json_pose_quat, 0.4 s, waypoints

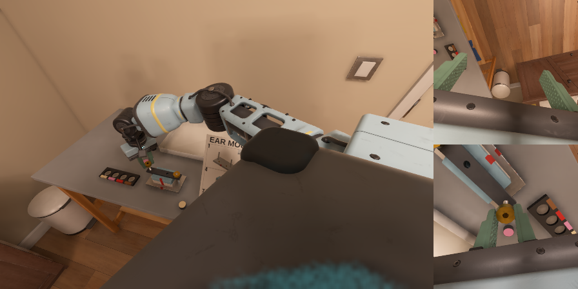R 596 -189 907, 0 0 -100, 5 100 0, 25. L 459 175 1281, 0 0 -100, 0 100 0, 110. Base. Head -47 44. Camera 92 -61 1430, 49 -53 -69, -74 -68 0
{"right": {"position": [0.596, -0.189, 0.907], "rotation": [0.001, 0.026, 1.000, 0.001], "gripper": 0.025}, "left": {"position": [0.459, 0.175, 1.281], "rotation": [0.001, 0.000, 1.000, -0.001], "gripper": 0.110}, "base": [0.000, 0.000, 0.000], "head": [-0.827, 0.764]}

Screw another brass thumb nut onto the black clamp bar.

{"right": {"position": [0.593, -0.189, 0.898], "gripper": 0.001}, "head": [-0.824, 0.764]}
